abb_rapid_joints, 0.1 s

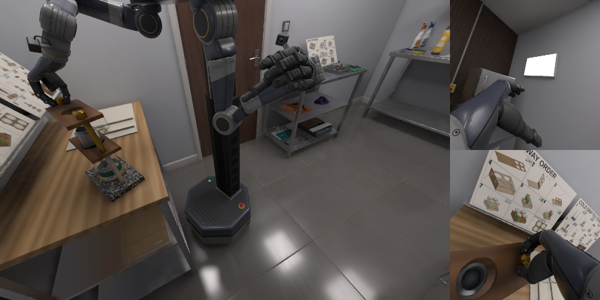R joints 29 108 -100 102 70 -88 110, 505 -135 1179, 0 -1 -100, 82 -57 1, 27, tips 15 26 124, 24 67 125, 6 68 125, -10 43 57, -22 41 51. L joints 89 11 19 113 101 -93 -10, 240 479 1280, 92 -28 -26, -38 -63 -67, 96, tips 15 12 123, 21 -106 124, 4 -106 125, -13 -107 122, -28 -104 102. Torso joints 745. Base. Camera 497 667 1385, -53 -58 -62, -71 70 -5
T_ROB_R: MoveAbsJ [28.5,108.0,-100.3,102.3,69.9,-88.5,109.8], vmax, fine, tool0;
T_ROB_R: g_MoveTo 26.7;
T_ROB_R: Set_thumb [15.1,25.5,124.4];
T_ROB_R: Set_index [24.5,66.7,125.1];
T_ROB_R: Set_middle [6.1,67.8,125.4];
T_ROB_R: Set_ring [-9.8,42.8,56.6];
T_ROB_R: Set_little [-21.8,41.3,51.1];
T_ROB_L: MoveAbsJ [88.7,11.1,19.3,112.6,101.4,-92.6,-10.5], vmax, fine, tool0;
T_ROB_L: g_MoveTo 96.0;
T_ROB_L: Set_thumb [15.0,12.0,123.1];
T_ROB_L: Set_index [21.1,-105.7,124.2];
T_ROB_L: Set_middle [4.0,-106.2,125.3];
T_ROB_L: Set_ring [-12.5,-106.9,121.5];
T_ROB_L: Set_little [-28.1,-104.4,102.2];
Set_torso [744.5];
Set_base [0.0,0.0,0.0];

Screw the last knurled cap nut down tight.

T_ROB_R: MoveAbsJ [40.4,102.4,-94.3,109.0,63.1,-75.6,84.1], vmax, fine, tool0;
T_ROB_R: g_MoveTo 34.3;
T_ROB_R: Set_thumb [15.1,20.5,124.4];
T_ROB_R: Set_index [23.5,69.7,125.1];
T_ROB_R: Set_middle [6.1,70.8,124.7];
T_ROB_R: Set_ring [-9.8,39.8,60.6];
T_ROB_R: Set_little [-21.7,40.6,54.8];
T_ROB_L: MoveAbsJ [88.7,11.0,19.3,112.7,101.4,-92.6,-10.6], vmax, fine, tool0;
Set_base [-0.2,0.0,0.0];
